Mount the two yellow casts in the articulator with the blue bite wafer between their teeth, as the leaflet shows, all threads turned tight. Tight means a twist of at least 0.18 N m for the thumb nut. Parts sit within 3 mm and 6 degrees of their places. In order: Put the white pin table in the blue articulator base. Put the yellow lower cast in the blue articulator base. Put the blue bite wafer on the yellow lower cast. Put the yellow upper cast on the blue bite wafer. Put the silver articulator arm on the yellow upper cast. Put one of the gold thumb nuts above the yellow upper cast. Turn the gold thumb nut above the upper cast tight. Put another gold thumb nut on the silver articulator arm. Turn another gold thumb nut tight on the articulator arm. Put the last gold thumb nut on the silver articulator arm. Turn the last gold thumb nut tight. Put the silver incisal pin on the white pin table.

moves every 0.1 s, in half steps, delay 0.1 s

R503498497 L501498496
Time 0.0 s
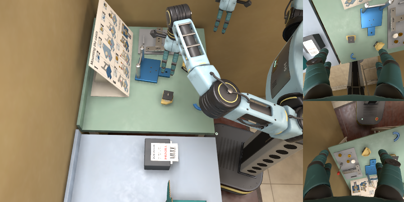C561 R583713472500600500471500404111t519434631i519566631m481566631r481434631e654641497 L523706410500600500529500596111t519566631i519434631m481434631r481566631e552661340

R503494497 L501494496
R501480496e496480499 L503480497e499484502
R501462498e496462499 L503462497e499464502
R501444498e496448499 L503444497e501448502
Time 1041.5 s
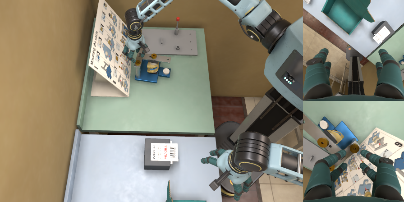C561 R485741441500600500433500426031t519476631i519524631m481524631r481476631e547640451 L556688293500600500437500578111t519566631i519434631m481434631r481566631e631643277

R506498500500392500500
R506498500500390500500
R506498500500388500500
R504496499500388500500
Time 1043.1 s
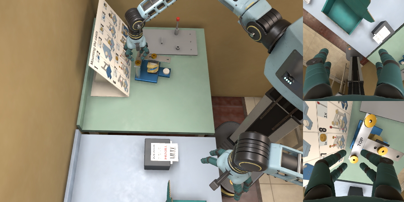C561 R486741441500600500593500537031t519476631i519524631m481524631r481476631e552652463 L556688293500600500437500578111t519566631i519434631m481434631r481566631e631643277

R506498502500388500500
R506498502500388500500
R506498502500390500500
R506498500499390502500
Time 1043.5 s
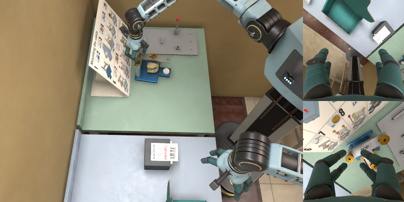C561 R487741442500600500557500582031t519476631i519524631m481524631r481476631e553653463 L556688293500600500437500578111t519566631i519434631m481434631r481566631e631643277

R506498500499388502500
R506496500500388500500
R506496502500388500500
R506498502500388500500
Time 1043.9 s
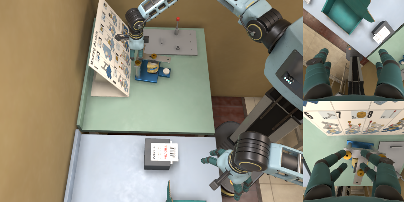C561 R487741442500600500494500600031t519476631i519524631m481524631r481476631e553654464 L556688293500600500437500578111t519566631i519434631m481434631r481566631e631643277

R506498502500388500500
R504498499500388500500
R506498502500388500500
R506498502500388500500
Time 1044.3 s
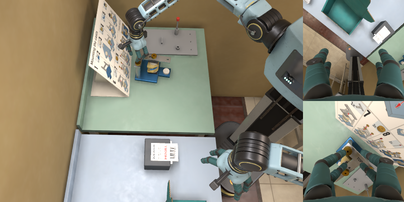C561 R487741442500600500433500574031t519476631i519524631m481524631r481476631e554654465 L556688293500600500437500578111t519566631i519434631m481434631r481566631e631643277

R506498502500392500500
R506498500500402500500
R506498500500416500500
R504498499500440500500
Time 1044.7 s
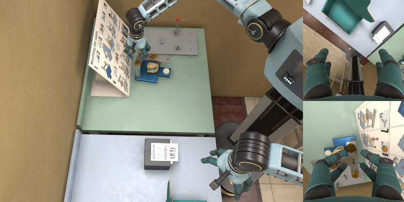C561 R487741442500600500401500514031t519476631i519524631m481524631r481476631e554655465 L556688293500600500437500578111t519566631i519434631m481434631r481566631e631643277

R504496501500462500500
R504498501500482500500
hold
R504498499
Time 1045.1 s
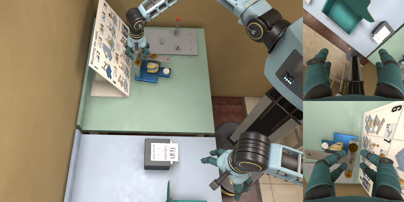C561 R487741442500600500400500497031t519476631i519524631m481524631r481476631e554655465 L556688293500600500437500578111t519566631i519434631m481434631r481566631e631643277

hold
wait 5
R504514499
R504528499
R504538499
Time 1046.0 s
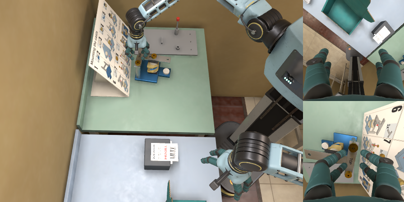C561 R487742442500600500400500498031t519476631i519524631m481524631r481476631e554657465 L556688293500600500437500578111t519566631i519434631m481434631r481566631e631643277

R504534501
R504522501
hold
hold
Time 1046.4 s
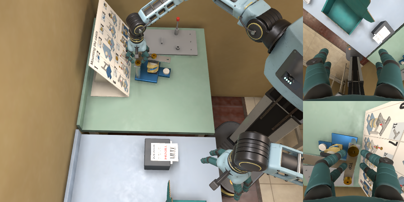C561 R487748442500600500400500498031t519476631i519524631m481524631r481476631e553661465 L556688293500600500437500578111t519566631i519434631m481434631r481566631e631643277

hold
R504496499
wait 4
R504498499499502502500
R506498500499504502500
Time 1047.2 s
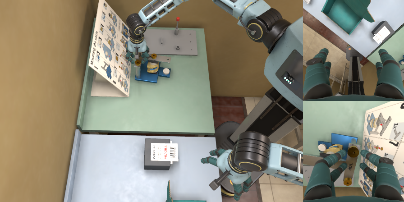C561 R487748442500600500400500498031t519476631i519524631m481524631r481476631e553660465 L556688293500600500437500578111t519566631i519434631m481434631r481566631e631643277

hold
R506498500500502500500
R504498499
hold
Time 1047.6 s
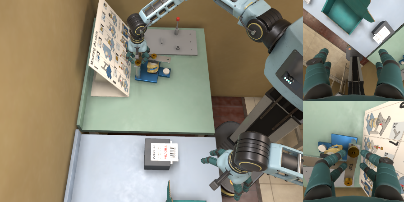C561 R488748442500600500400500499031t519476631i519524631m481524631r481476631e553660465 L556688293500600500437500578111t519566631i519434631m481434631r481566631e631643277

hold
Rt500505500i500494500m500495500r500505500
Rt500510500i500490500
Rt500504500i500495500m500495500r500505500
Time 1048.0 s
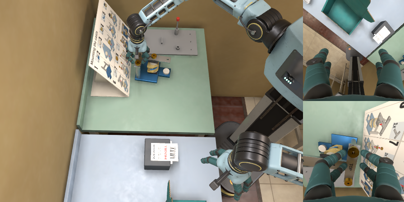C561 R488748442500600500400500500030t519477631i519523631m481523631r481477631e553660465 L556688293500600500437500578111t519566631i519434631m481434631r481566631e631643277

Rt500499500i500501500m500495500r500505500
Rt500499500m500495500r500505500
Rt500506499i500492498m500495498r500505498
Rt500510497i500485496m500490496r500510496
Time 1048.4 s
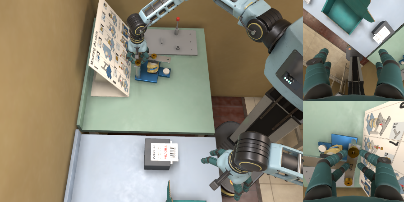C561 R488748442500600500400500499025t519479631i519521631m481517631r481483631e553660465 L556688293500600500437500578111t519566631i519434631m481434631r481566631e631643277

Rt500513496i500481494m500486494r500513494
Ri500482493
Rt500512496i500482493
Rm500496498
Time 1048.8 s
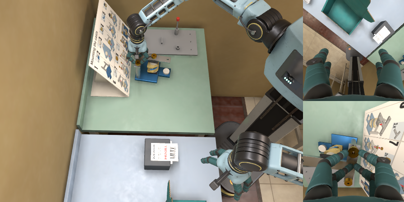C561 R488748442500600500400500499020t519482631i519519631m481506627r481493627e553660465 L556688293500600500437500578111t519566631i519434631m481434631r481566631e631643277

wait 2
Rt500506498i500491497m500498499r500502499
Rt500499500i500501500m500500501r500500501
Rt500498500i500502500m500502500r500498500
Rt500496500i500504500m500504500r500496500
Rt500494500i500505500m500511501r500491501
Ri500505500m500513503r500488503
Rt500498500i500501500m500512503r500489503
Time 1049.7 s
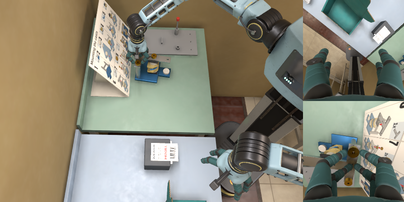C561 R488748442500600500400500499030t519477631i519523631m481512628r481488628e553660465 L556688293500600500437500578111t519566631i519434631m481434631r481566631e631643277

Rm500508502r500492502
Rt500501500m500505501r500495501
Rm500503501
R504498501500502500500r500498501
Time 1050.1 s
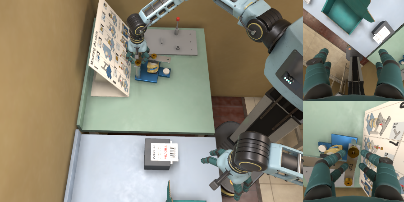C561 R488748442500600500400500499032t519476631i519524631m481522631r481478630e553660465 L556688293500600500437500578111t519566631i519434631m481434631r481566631e631643277

R504498501500506500500r500498501
R506498500500516500500m500501500
R509496498500528500500
R511496499500540500500
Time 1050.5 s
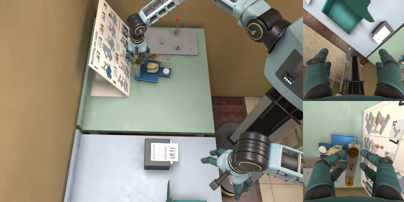C561 R488748442500600500400500505031t519476631i519524631m481523631r481476631e553660465 L556688293500600500437500578111t519566631i519434631m481434631r481566631e631643277

R513498500500546500500
R513498500500550500500
R511498497500548500500
R509496497500538500500
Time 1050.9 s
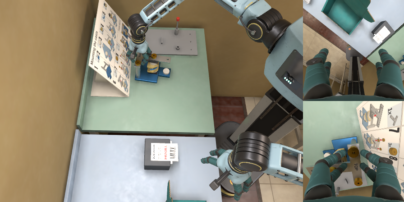C561 R489748442500600500407500536031t519476631i519524631m481524631r481476631e554658465 L556688293500600500437500578111t519566631i519434631m481434631r481566631e631643277

R507498498500522500500
hold
hold
hold
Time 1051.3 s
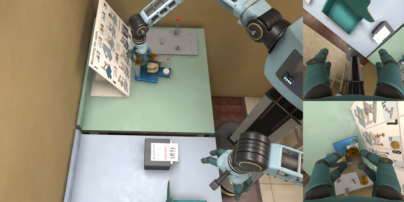C561 R490748441500600500410500545031t519476631i519524631m481524631r481476631e554657465 L556688293500600500437500578111t519566631i519434631m481434631r481566631e631643277

R506498500500504500500t500505500i500494500m500495500r500505500
R506496500500508500500
R507496498500516500500t500505500r500505500
R509498498499530502500t500505500i500494500m500495500r500505500
R512498495499556502500t500501500i500499500m500495500r500505500
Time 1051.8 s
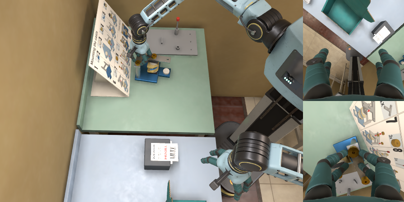C561 R490748441500600500415500552022t519481631i519519632m481519631r481481631e554656465 L556688293500600500437500578111t519566631i519434631m481434631r481566631e631643277

R515498492500586500500t500502499i500496498m500498499r500503499
R515498486500614500500t500506498i500490496m500493497r500508497
R514498481500632500500t500510496i500483493m500488495r500513494
R511498476500642500500t500511496i500482493m500487495r500513494
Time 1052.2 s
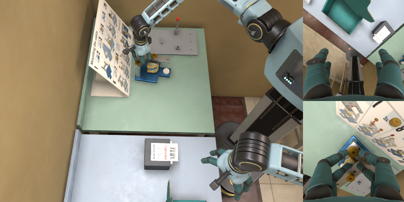C561 R492748439500600500460500592020t518481631i519518631m481512629r481489629e554654465 L556688293500600500437500578111t519566631i519434631m481434631r481566631e631643277

R508496475500646500500t500512496m500490496r500510496
R501496475500648500500r500505498e490512493
R496498478500648500500
R491498481500648500500
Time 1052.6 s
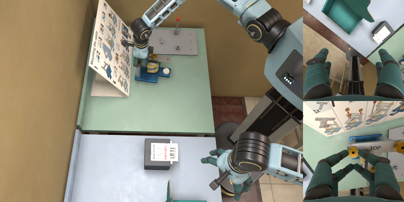C561 R492748435500600500545500589019t518482631i519518631m481507627r481494627e553655464 L556688293500600500437500578111t519566631i519434631m481434631r481566631e631644277

R486496483500646500500
R483496488500646500500
R481498492502648501500
R479498500501648502500
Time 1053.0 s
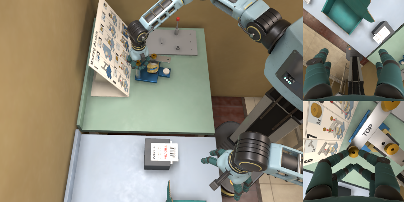C561 R489748432501600500597499523019t518483631i519518631m481507627r481494627e553666465 L556688293500600500437500578111t519566631i519434631m481434631r481566631e631643277

R480498504501648502500
R483498509502648501500
R486498512500646500500
R488498517500646500500
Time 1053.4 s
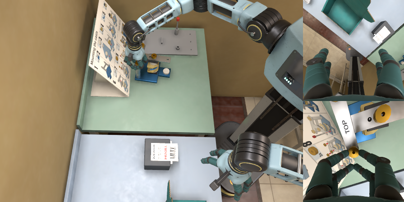C561 R484748433501600500579499439019t518483631i519519631m481507627r481494627e553677464 L556688293500600500437500578111t519566631i519434631m481434631r481566631e631643277

R492496520500646500500
R497496524502648501500
R501498525502648501500
R507498525502648501500
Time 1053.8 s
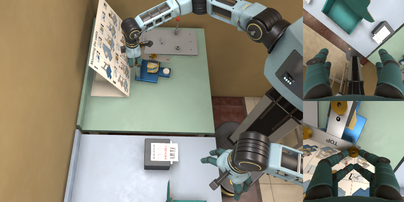C561 R483748437500600500503500400019t518483631i519519631m481507627r481494627e553678464 L556688293500600500437500578111t519566631i519434631m481434631r481566631e631643277

R512496522500644500500e509484511
R517496520500630500500e505484510
R517498513500610500500
R514496508500572500500
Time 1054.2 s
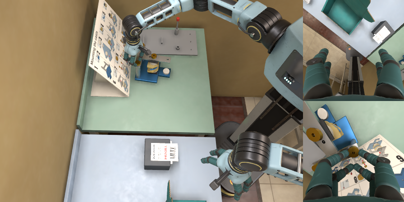C561 R484749441500600500430500428019t518483631i519519631m481507627r481494627e555675466 L556688293500600500437500578111t519566631i519434631m481434631r481566631e631643277

Ri499481493
hold
hold
hold
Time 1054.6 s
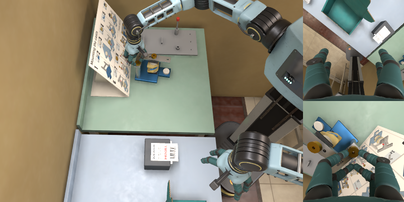C561 R485748441500600500420500440019t518482631i519518631m481507627r481494627e555674466 L556688293500600500437500578111t519566631i519434631m481434631r481566631e631643277

R506496500500498500500t500506498i500491497m500498499r500502499
R504496499500496500500t500501500i500501500m500499500r500499500
R504498499500490500500t500498500i500502500m500502500r500498500
R503498497500478500500t500496500i500504500m500504500r500496500
R499498496499456502500t500494500i500506500m500510502r500490502
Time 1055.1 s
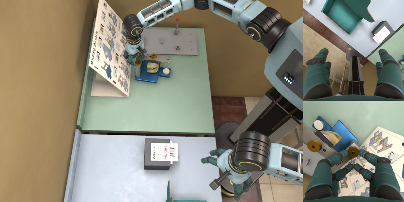C561 R484748441500600500423500437023t518480631i519520631m481508627r481492627e555674466 L556688293500600500437500578111t519566631i519434631m481434631r481566631e631643277

R496496493499430502500i500505500m500512503r500488503
R495496488500400500500t500498500i500502500m500511503r500488503
R497496482500380500500m500508502r500491502
R500498479500368500500m500505502
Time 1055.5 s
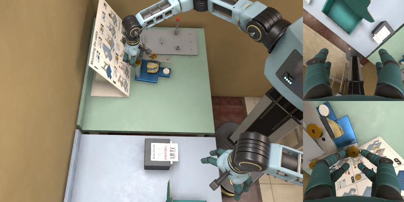C561 R483748439500600500458500409032t518475631i519524631m481519630r481481630e554676465 L556688293500600500437500578111t519566631i519434631m481434631r481566631e631643277

R504498478499364502500m500504501r500497501
R509498478499362502500r500498501
R513498479499362502500
R518496482502362501500
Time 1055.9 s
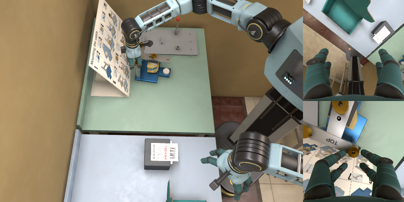C561 R483749435500600499546499411032t518476631i519524631m481524631r481477631e553677464 L556688293500600500437500578111t519566631i519434631m481434631r481566631e631643277

R521496486502364501500
R524498489500364500500
R526498491500364500500
R526498495498362499500
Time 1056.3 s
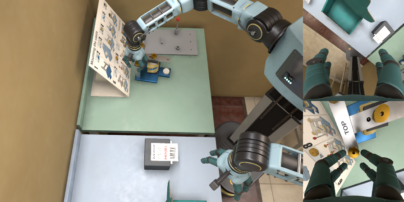C561 R486749433500600500596500474032t518476631i519524631m481524631r481476631e553673465 L556688293500600500437500578111t519566631i519434631m481434631r481566631e631643277

R527496500500362500500
R527496506500362500500
R526496510500362500500
R523496515498364499500
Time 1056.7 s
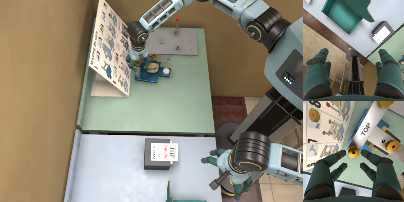C561 R490748433500600501584500553032t518476631i519524631m481524631r481476631e552660464 L556688293500600500437500578111t519566631i519434631m481434631r481566631e631643277

R519496518498364499500
R514496521500364500500
R512498522500362500500
R508498523500362500500
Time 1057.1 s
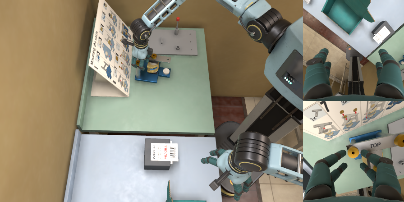C561 R492748436500600500519500598032t518476631i519524631m481524631r481476631e553654464 L556688293500600500437500578111t519566631i519434631m481434631r481566631e631643277

R501498523500362500500
R497498522500362500500
R494498519500362500500
R488498517500362500500
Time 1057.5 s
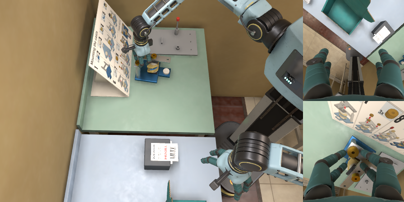C561 R492748440500600500440500580032t518476631i519524631m481524631r481476631e554655465 L556688293500600500437500578111t519566631i519434631m481434631r481566631e631643277

R486498512500364500500
R485498508500374500500
R486498504500390500500
R491498502499426502500
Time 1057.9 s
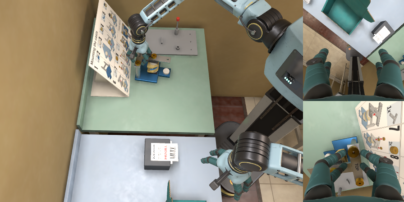C561 R489748442500600500403500524032t518476631i519524631m481524631r481476631e553658465 L556688293500600500437500578111t519566631i519434631m481434631r481566631e631643277

hold
hold
hold
hold
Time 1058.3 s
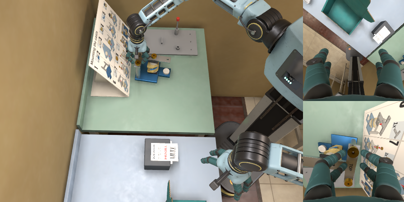C561 R488748442500600500400500500032t518476631i519524631m481524631r481476631e553660465 L556688293500600500437500578111t519566631i519434631m481434631r481566631e631643277

R506496500500502500500t500505500i500494500m500495500r500505500
R506496500500506500500
R508498500500516500500t500505500m500495500r500505500
R510498501500530500500t500505500i500494500m500495500r500505500
R515498500500558500500t500505500i500499500m500495500r500505500
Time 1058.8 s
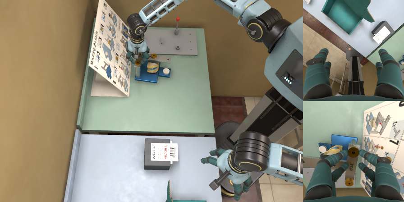C561 R488748442500600500400500506023t518481631i519520632m481519631r481481631e553659465 L556688293500600500437500578111t519566631i519434631m481434631r481566631e631643277

R518498497500586500500t500503499i500493498m500495499r500505499
R521498494500610500500t500506497i500486495m500490496r500510496
R520498489500624500500t500510496i500481492m500486494r500513494
R519498485500632500500
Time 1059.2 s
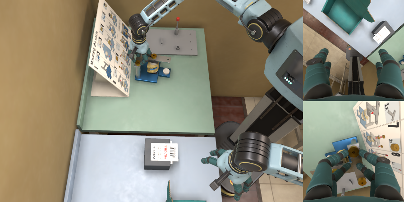C561 R490748441500600500416500555020t518482631i519519631m481512629r481488629e554655465 L556688293500600500437500578111t519566631i519434631m481434631r481566631e631643277

R516498482500634500500t500512496i500481493m500492496r500508496
R513496479500636500500i500482493m500495498r500505498
R509496478500636500500
R504498478500636500500e492508493
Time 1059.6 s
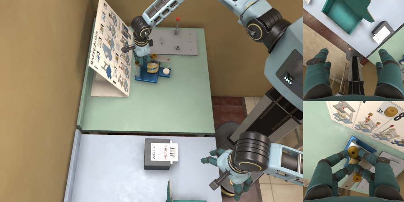C561 R492748438500600500481500598019t518482631i519518631m481506627r481493627e553654465 L556688293500600500437500578111t519566631i519434631m481434631r481566631e631643277

R500498479500636500500
R496498480500636500500
R491498483500636500500
R488498486500636500500
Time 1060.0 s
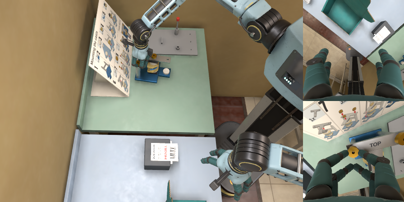C561 R492749434500600500558500581019t518482631i519518631m481506627r481493627e552657464 L556688293500600500437500578111t519566631i519434631m481434631r481566631e631643277

R484496491500636500500
R483496495499636502500
R482498499499636502500e509584505
R482498503502636501500
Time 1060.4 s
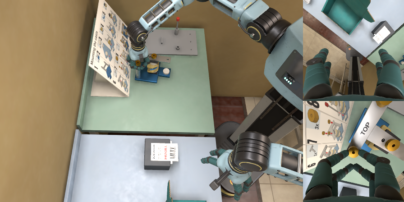C561 R489748432501600500597499523019t518482631i519518631m481506627r481493627e552665465 L556688293500600500437500578111t519566631i519434631m481434631r481566631e631643277

R483498507500636500500
R486498510500634500500
R489498515502634501500
R492498519502634501500
